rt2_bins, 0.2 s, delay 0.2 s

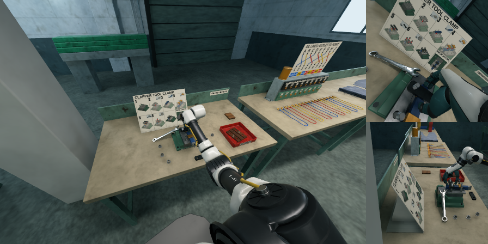R 580 -413 976, -4 4 -100, 97 -23 -5, 42, tips 15 18 125, 23 75 125, 6 75 125, -10 40 60, -22 40 54. Base. Camera 64 -50 1568, 65 -41 -65, -53 -85 0

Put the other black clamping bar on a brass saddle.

0 128 127 133 128 128 128 144 128 128 128 129 128 128 128 128 128 128 128 129 128 128 129 128 128 128
